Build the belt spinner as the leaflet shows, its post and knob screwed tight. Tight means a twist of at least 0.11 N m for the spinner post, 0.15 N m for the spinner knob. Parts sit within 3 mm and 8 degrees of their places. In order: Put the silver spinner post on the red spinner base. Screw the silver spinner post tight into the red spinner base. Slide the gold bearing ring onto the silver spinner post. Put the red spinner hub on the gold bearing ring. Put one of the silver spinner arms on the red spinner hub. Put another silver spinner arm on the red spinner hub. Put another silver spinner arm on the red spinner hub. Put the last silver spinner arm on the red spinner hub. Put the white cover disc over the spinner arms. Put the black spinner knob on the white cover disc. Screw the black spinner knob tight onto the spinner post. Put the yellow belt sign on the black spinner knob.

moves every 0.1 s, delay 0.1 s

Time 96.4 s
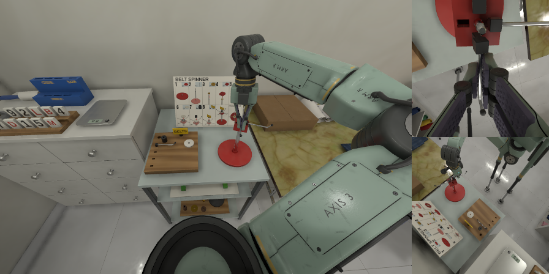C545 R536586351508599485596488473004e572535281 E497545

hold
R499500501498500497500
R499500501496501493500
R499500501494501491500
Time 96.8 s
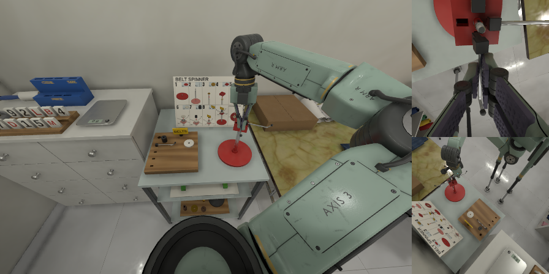C545 R536586352511598483595485473004e571534281 E497545

R499500500494500491500
R499501500495500492500
R499503500496500493500
hold
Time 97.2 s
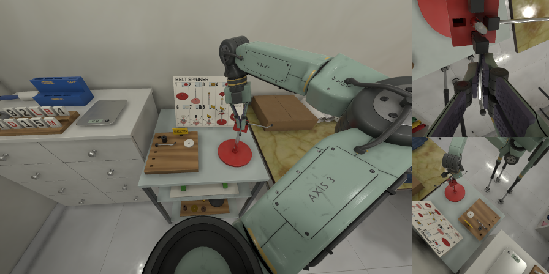C545 R535586352522594476592472474004e566531287 E497545

R500501501499500499500
hold
R500500500
hold
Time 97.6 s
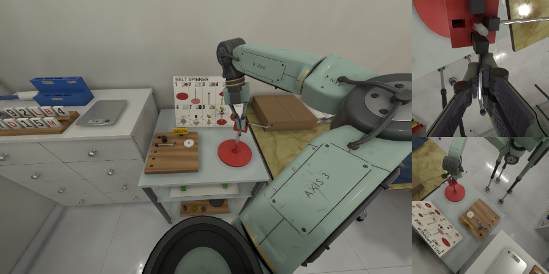C545 R535586352524594474592469475004e565531289 E497545

R500501500
R500502500
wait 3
R501501500
R501501499
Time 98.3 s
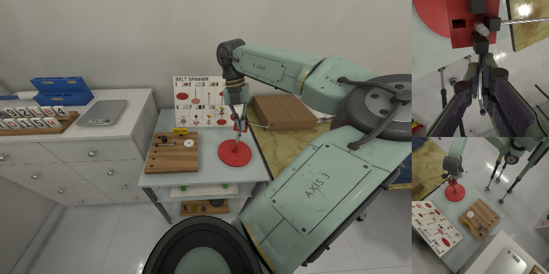C545 R535587352524594474592469475004e565531289 E497545

hold
hold
R500501500
R500503500
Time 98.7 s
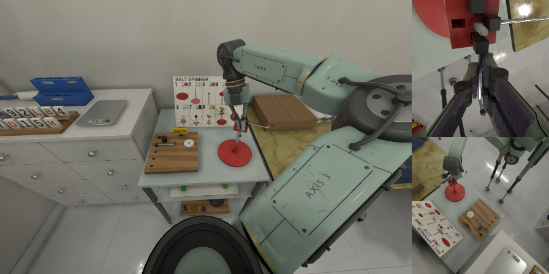C545 R536587351524594474592469475004e565531288 E497545

hold
hold
hold
R500504500
R500508500
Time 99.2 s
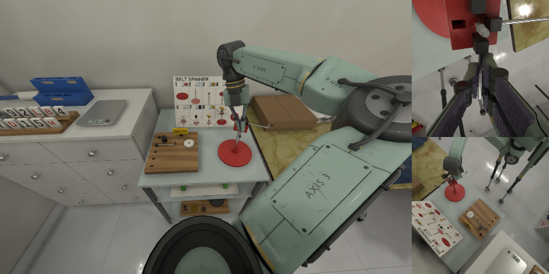C545 R536588351524594474592469475004e565532289 E497545

R500509500
R500508500
R500505500
R500502500500500500513
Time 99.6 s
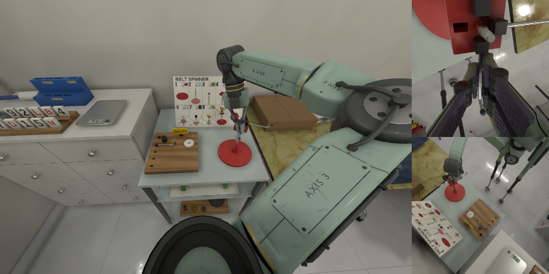C545 R535591352524594474592469475004e566533289 E497545

hold
hold
hold
hold
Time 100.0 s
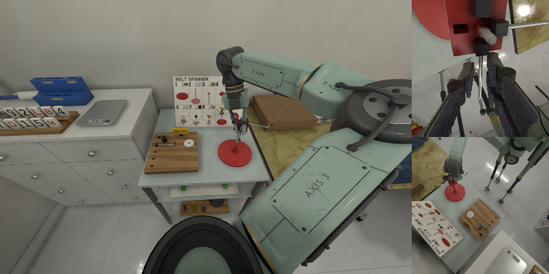C546 R536592351524593474592469475019e566533289 E497545

hold
R500495500
R500490500
R500485500
R499484500
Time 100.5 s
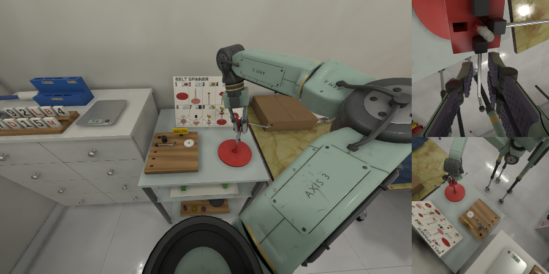C545 R535590352524594474592469475019e565532289 E497545

R491486502500498500500
R481490504501494501500
R466498508501488502500
R455506510502483502503
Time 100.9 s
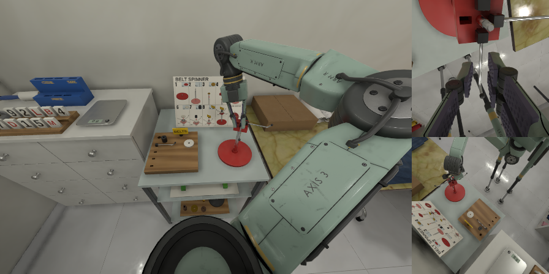C545 R532584352525594476593470478019e563530290 E497545

R447513512502476503500
R442516512503470505500
R441519513503465507500
R440522513502461508500
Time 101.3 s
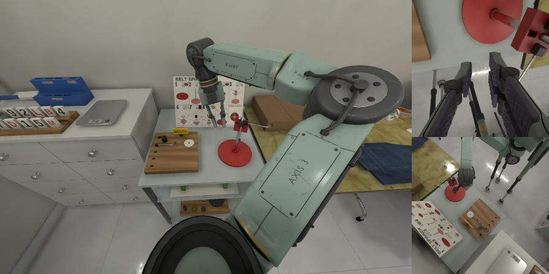C545 R511588357527595487596474508022e557532299 E497545

R442523513501459508500
R443524512501458509500
R443525512499458509500
R443526512498458509500
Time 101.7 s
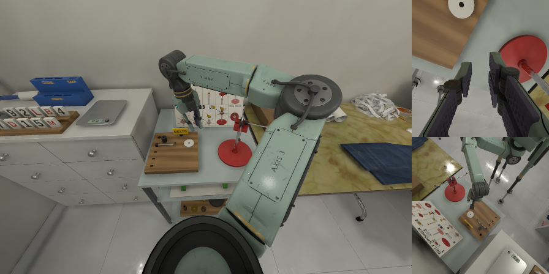C545 R486598362519598502578484560022e550541311 E497545

R444528512497459508500
R445531511497461507500
R446534511496465506500
R449536511496469505500
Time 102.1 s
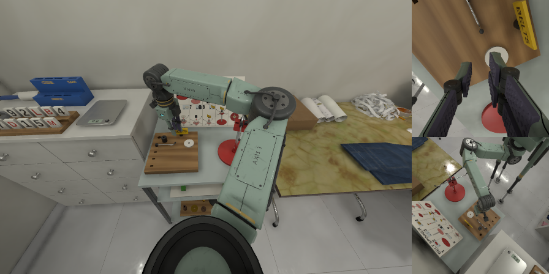C545 R463609367506600504533494594022e540553323 E497545

R458538509497476503500
R469537507498483502500
R484531504499491502500
R494524502
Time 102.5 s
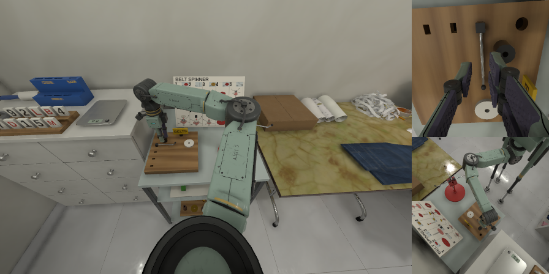C545 R445624370501600500498500600022e526564331 E497545

R501513501
R501509500500500500500
hold
hold
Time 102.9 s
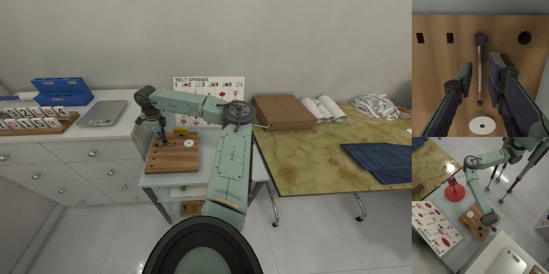C545 R443628371500600501495499600021e525566332 E497545

hold
hold
hold
hold
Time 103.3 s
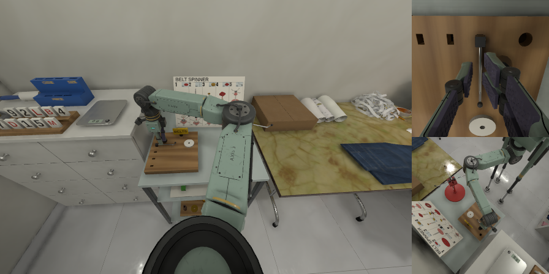C545 R443629371500600501494499600019e525566332 E497545

hold
hold
hold
hold
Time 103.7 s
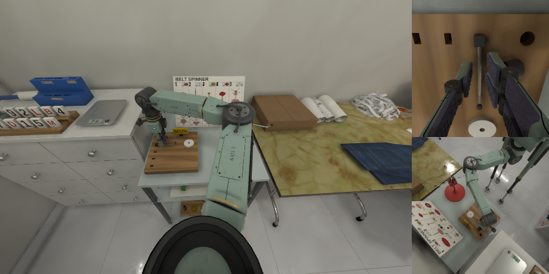C545 R444630371500600500495500600021e526567332 E497545

hold
R500505500
R500510500
R500512500
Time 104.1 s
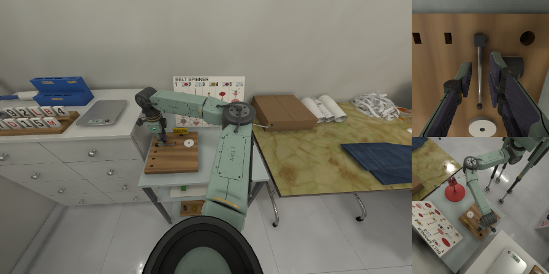C545 R444631371500600500495500600022e526567332 E497545

R500511500
R500506500
hold
hold
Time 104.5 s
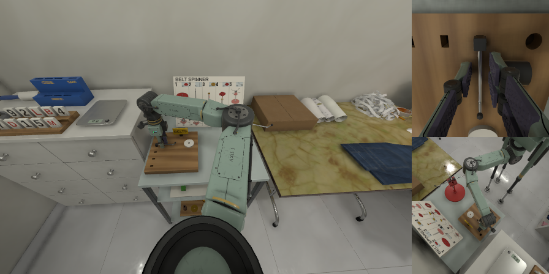C545 R444635370500600500495500600022e526569332 E497545

R500500500500500500478
hold
hold
hold
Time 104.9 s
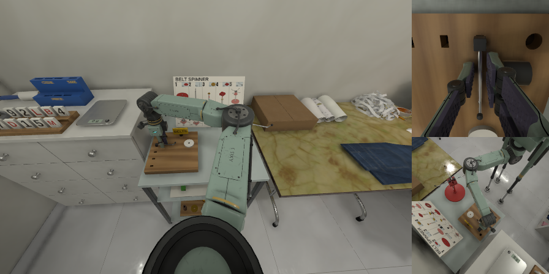C545 R444635370500600500495500600012e526569332 E497545

hold
hold
hold
hold
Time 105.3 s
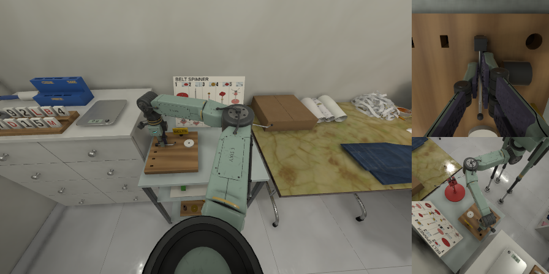C545 R444635370500600500495500600004e526569332 E497545

hold
hold
R500494500
R500488500
R500481500
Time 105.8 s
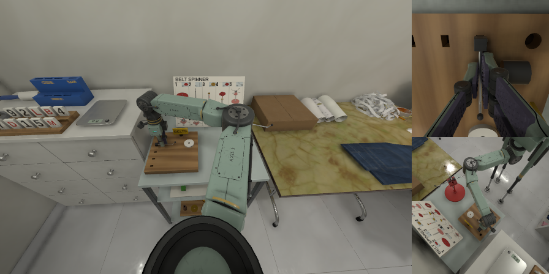C546 R444634370500600500495500600004e526569332 E497545

R502476500500502500500
R510467500500511500500
R521459500500523500500
R532459498500536500500
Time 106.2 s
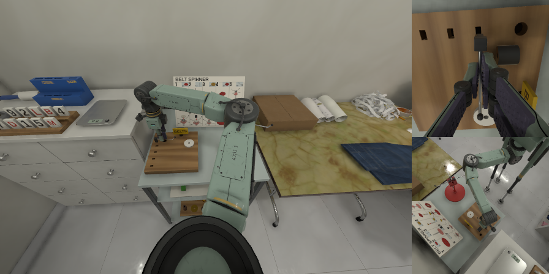C546 R446622370500600500505500600004e527564331 E497545

R539462498499545499500e527478484
R540468498499549499500
R538473499499549499500
R536477498499550499500
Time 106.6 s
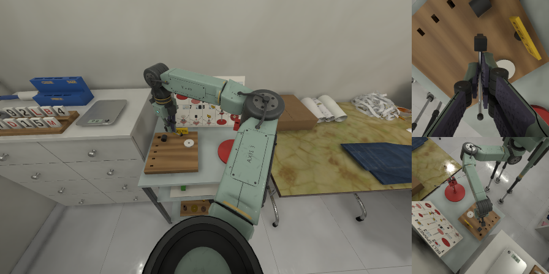C545 R462607370500600500563500577004e538554325 E497545

R534479498499549500500
R534480499499549500500
R533481499499549500500e518485481
R533482499499550500500e519496485
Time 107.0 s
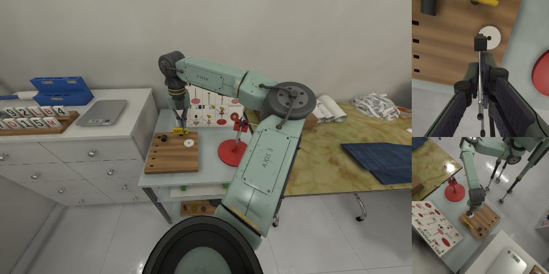C545 R476598369500600499598500518004e547546316 E497545

R532483498499549500500e518495484
R533484498499548500500e517491482
R534483498499549500500e517496483
R536483499499549500500e517496481
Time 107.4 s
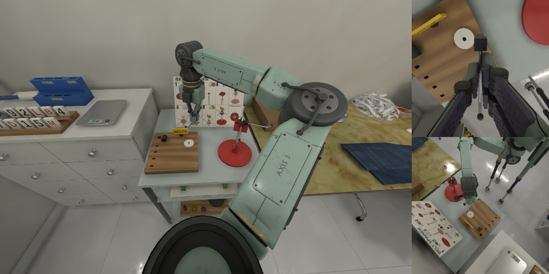C545 R490591368498600499587501450004e555543309 E497545

R537484499499550500500e516492479
R540483498499550500500e517496479
R542483498499548500500e517496478
R548484499500546500500e516491473
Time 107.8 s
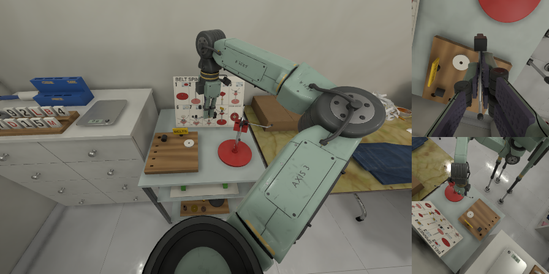C545 R505584368497600499533500406004e562541301 E497545

R550485498500543500500
R543492497500533500500
R532500499500520500500
R518509500500510500500
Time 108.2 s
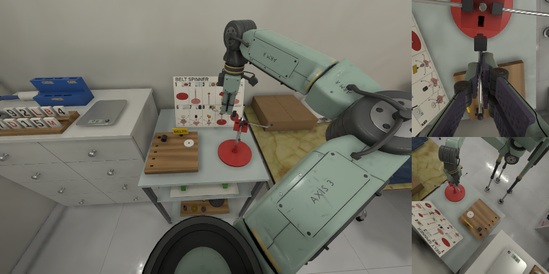C545 R524580367496600501480500402004e568537290 E497545

R507513500500504500500
R501510500
hold
R499501500
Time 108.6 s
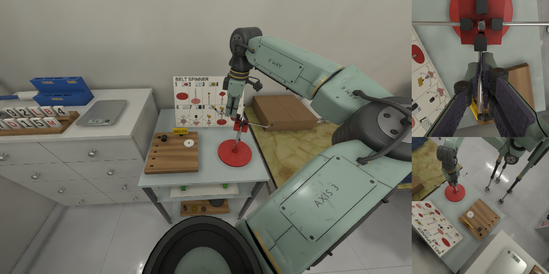C546 R527584367496600501474500404004e570538287 E497545

hold
hold
hold
R500504500499500500500
R500508500
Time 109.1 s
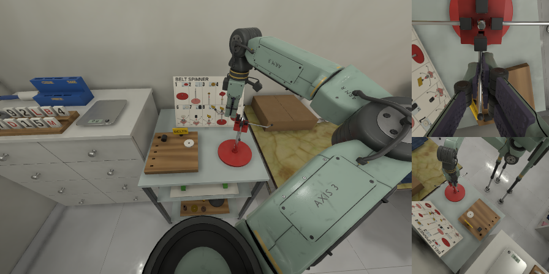C545 R527584367496600501474500403004e570538287 E497545

R500508500
hold
hold
hold
R501499499
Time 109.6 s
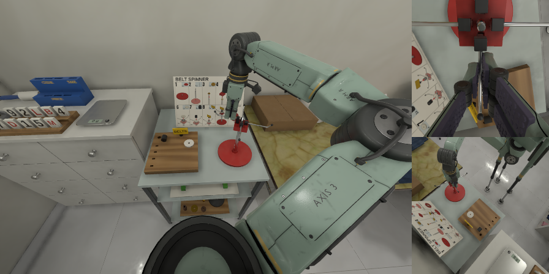C545 R527586367496600500474499403004e571539288 E497545

R501499498
hold
hold
hold
R500502500
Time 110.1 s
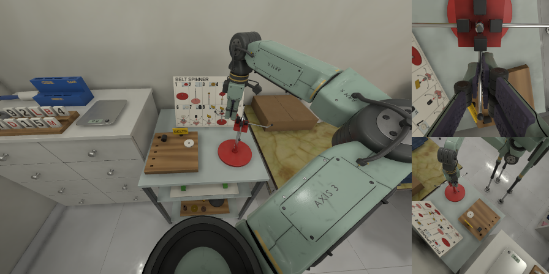C545 R527586366496600500474499403004e571539287 E497545

R500504500
R500504500
hold
hold
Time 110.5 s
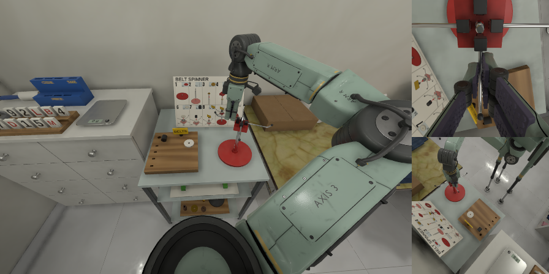C545 R527587366496600500474499403004e571540287 E497545

R500500500
R500501500
R500504500
R500507500
R500508500
